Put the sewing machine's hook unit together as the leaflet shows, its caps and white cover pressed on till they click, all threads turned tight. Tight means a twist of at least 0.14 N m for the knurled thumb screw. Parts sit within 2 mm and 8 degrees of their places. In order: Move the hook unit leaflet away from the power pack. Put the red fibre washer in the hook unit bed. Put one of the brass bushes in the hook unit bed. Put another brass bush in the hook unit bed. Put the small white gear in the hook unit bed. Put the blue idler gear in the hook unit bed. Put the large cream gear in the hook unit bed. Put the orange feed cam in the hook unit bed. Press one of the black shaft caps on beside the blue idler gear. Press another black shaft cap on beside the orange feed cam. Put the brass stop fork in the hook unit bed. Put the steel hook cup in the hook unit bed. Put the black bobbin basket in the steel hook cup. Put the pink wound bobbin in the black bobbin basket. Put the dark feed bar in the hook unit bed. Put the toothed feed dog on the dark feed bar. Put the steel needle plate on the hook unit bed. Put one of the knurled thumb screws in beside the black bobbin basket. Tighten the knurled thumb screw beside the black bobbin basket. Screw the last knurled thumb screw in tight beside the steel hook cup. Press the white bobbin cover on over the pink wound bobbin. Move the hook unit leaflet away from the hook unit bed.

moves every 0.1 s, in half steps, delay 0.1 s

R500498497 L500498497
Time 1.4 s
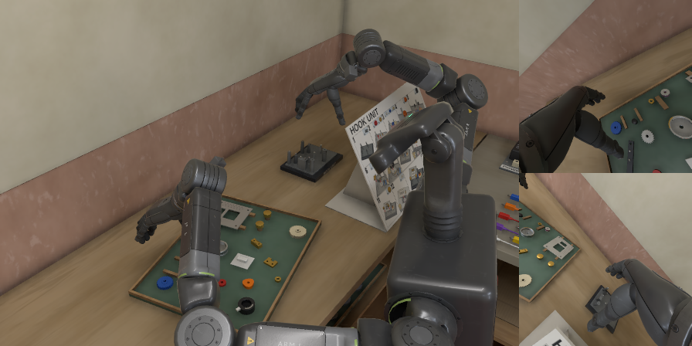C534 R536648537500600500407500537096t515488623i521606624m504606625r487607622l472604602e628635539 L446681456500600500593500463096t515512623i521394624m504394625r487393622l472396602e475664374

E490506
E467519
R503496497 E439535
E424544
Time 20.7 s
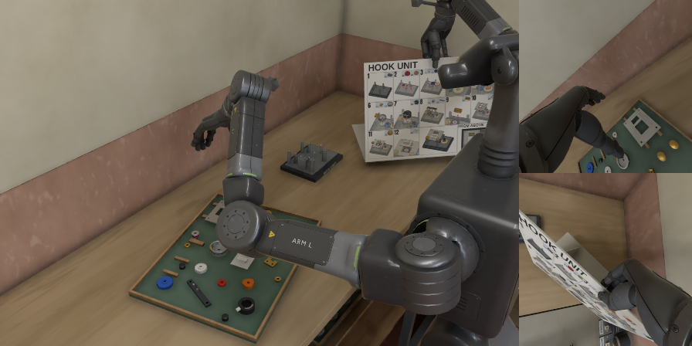C534 R627635599510587452483549585000t516540624i522553625m503551625r488549621l472549609e661615541 L473653506500600500578500437096t515512623i521394624m504394625r487393622l472396602e490649424

R502496498500520500500
R502496498500520500500
R502496500500520500500
R502496500500520500500
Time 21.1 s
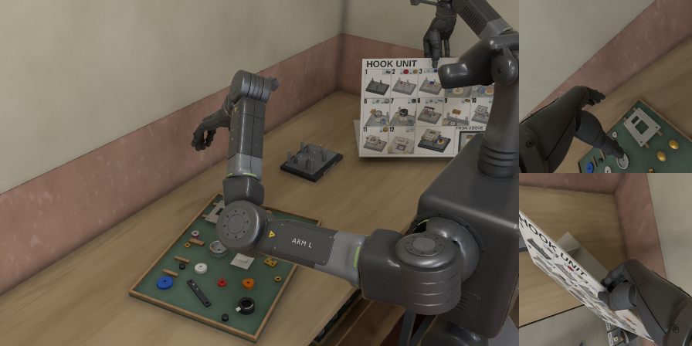C534 R627635600503587451495549587000t516540624i522553625m503551625r488549621l472549609e661615541 L473653506500600500578500437096t515512623i521394624m504394625r487393622l472396602e490649424

R502494500500520500500t496531484i498482491m501492496r500499499
R502494498500520500500e500492498
R500496498500520500500
R500496498500520500500
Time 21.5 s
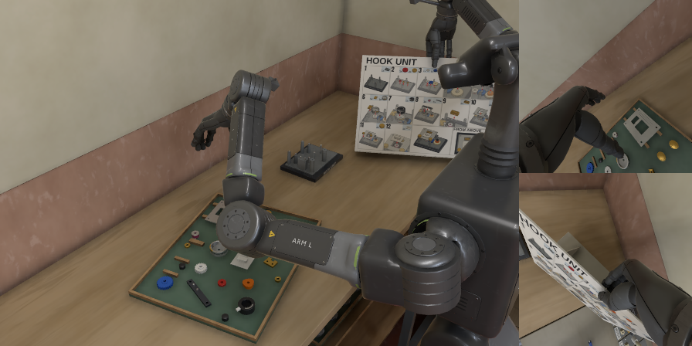C534 R627635600496587451507549587000t515540624i519553625m503551625r488549621l472549609e661615540 L473653506500600500578500437096t515512623i521394624m504394625r487393622l472396602e490648424

R500496500500520500500
R500494500500520500500
R498494500500520500500
R498496502500520500500
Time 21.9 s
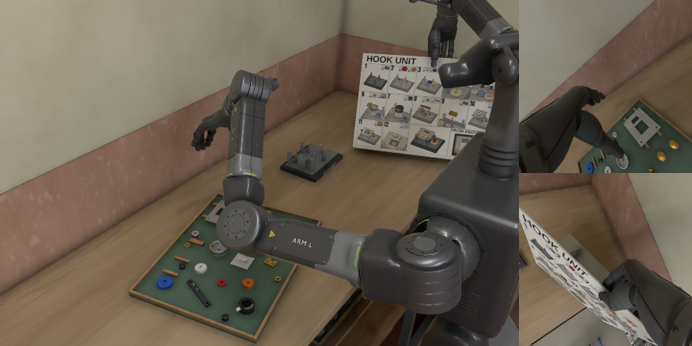C534 R627635601489587452519549585000t515540624i519553625m503551625r488549621l472549609e661615541 L473653506500600500578500437096t515512623i521394624m504394625r487393622l472396602e490648424

R491496502500520500500
R483496502500520500500
R477494503500520500500
R474496505500520500500r499500500
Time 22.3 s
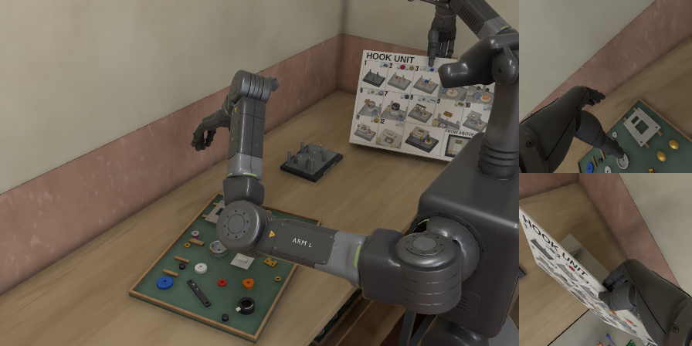C534 R624635602483587454530549582000t515540624i519553625m503551625r488549621l472549609e659614541 L473653506500600500578500437096t515512623i521394624m504394625r487393622l472396602e490648424

R476496505500520500500
R476496505500520500500
R476494505500520502500
R476494505500520502500
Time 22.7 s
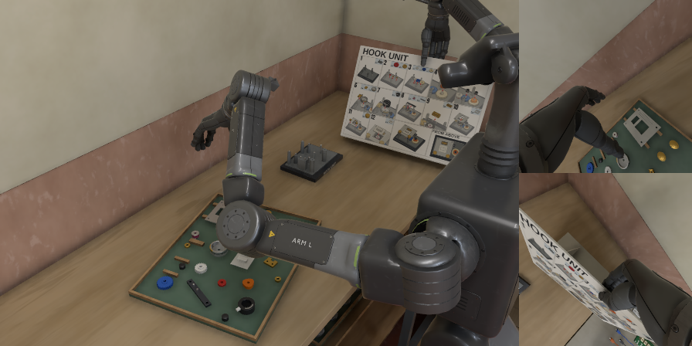C534 R619635604477587457542549577000t515540624i519553625m503551625r487550621l472549609e654612542 L473653506500600500578500437096t515512623i521394624m504394625r487393622l472396602e490648424

R477496503500520500500
R481502502500518500500
R486520499500512500500
R492536498
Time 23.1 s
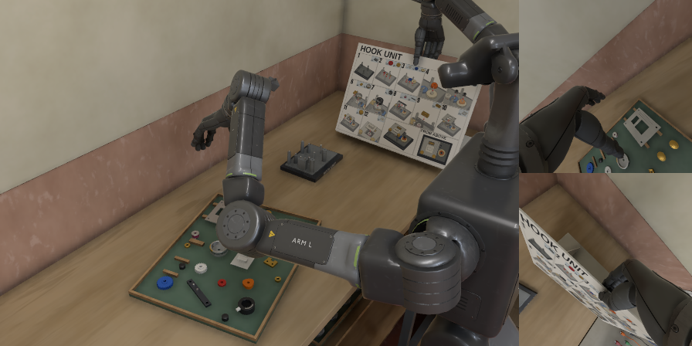C534 R614636606471587460551549571000t515541624i519553625m503551625r487550621l472549609e652612543 L473653506500600500578500437096t515512623i521394624m504394625r487393622l472396602e490648424

R497542497e515514497
R500534498e513514499
R501524496e511514498
R501520496t496530484m502491495r501499500e509510498
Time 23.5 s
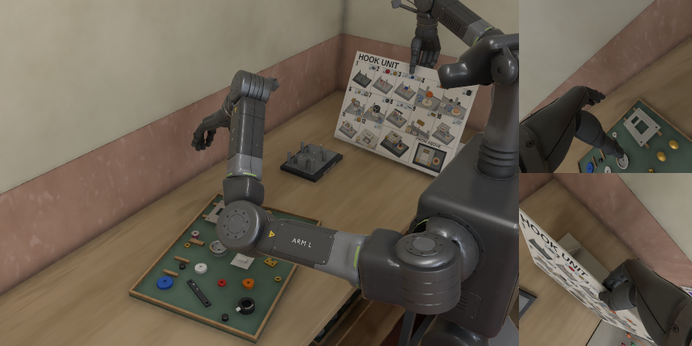C534 R614644606471587460552549570000t515540624i519553625m503551625r487550621l472549609e655615543 L473653506500600500578500437096t515512623i521394624m504394625r487393622l472396602e490648424

R501520496e506508499
R501520496
R499516496m501492496
R499510496t498523489i501486494m500494497
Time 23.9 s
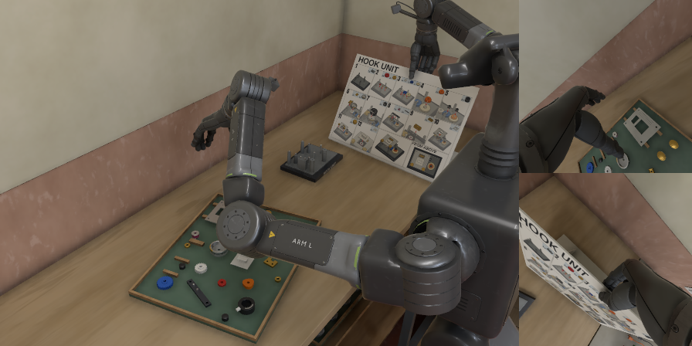C534 R614648606471587460552549570000t514541624i519553625m505552625r488550621l472549609e656616543 L473653506500600500578500437096t515512623i521394624m504394625r487393622l472396602e490649424

Rt499508497i501495498m500498499r500499500
Rt500499500i499500500m499500500r500500499l500501500
R501494496t500499500i499501500m500501500r500501500
Rt499499500i499502500m500502500r500502500l500503500
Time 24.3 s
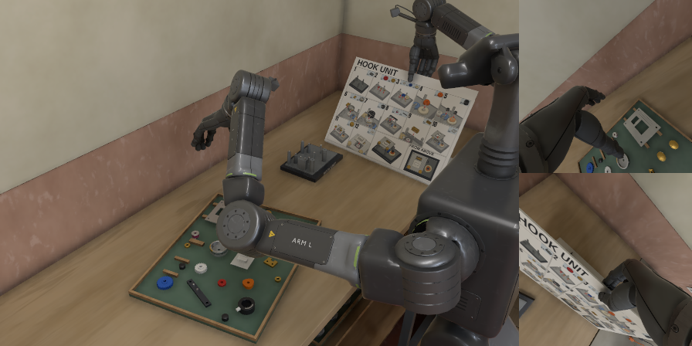C534 R614649606471587460551549570000t515539624i520554625m504553626r488551622l472549609e656617543 L473653506500600500578500437096t515512623i521394624m504394625r487393622l472396602e490649424

Rt499498500i500502500m500502500r500503500l500503500
Rt500495500i500505500m500507500r500507500l499506500
Rt500490500i501512499m500511499r500513500l500517500
Ri501509500l500514500
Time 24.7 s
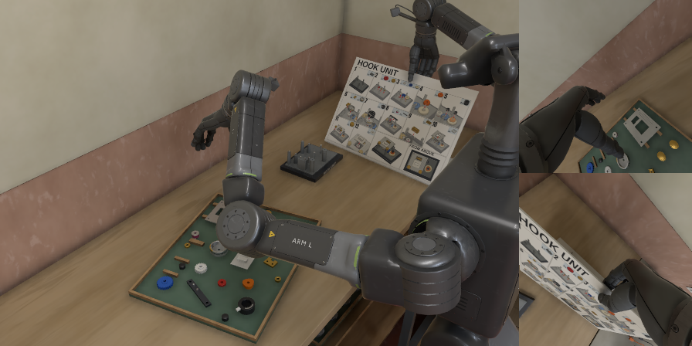C534 R614649606471587460551549570008t514535624i519559625m504558626r488557622l472555609e656617543 L473653506500600500578500437096t515512623i521394624m504394625r487393622l472396602e490649424

Ri501505500m500506500r500507500
Rt501498500i501501500r500503500l500504500
Rt501499500i501500500l500502500
hold
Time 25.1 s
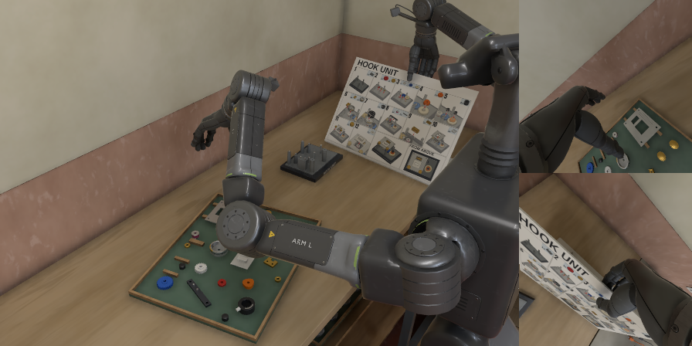C534 R614649606471587460551549570023t515528624i521566625m504566625r488567622l472569609e656617543 L473653506500600500578500437096t515512623i521394624m504394625r487393622l472396602e490649424

hold
R506482501t500496500i500503500m500503500r500503500l500503500
R512466509t500491500i500508500m500508500r500508500l500508500
R519448516
R521444517
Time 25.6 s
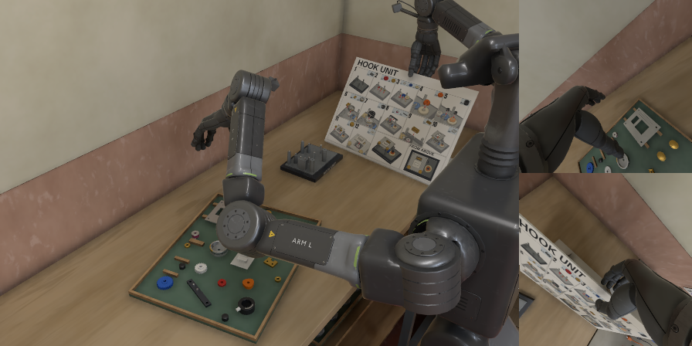C534 R615645607471587460551549570034t515522624i521572625m504572625r488572622l472574609e654615543 L473653506500600500578500437096t515512623i521394624m504394625r487393622l472396602e490649424

R519448514
R516460512
R509476506
hold
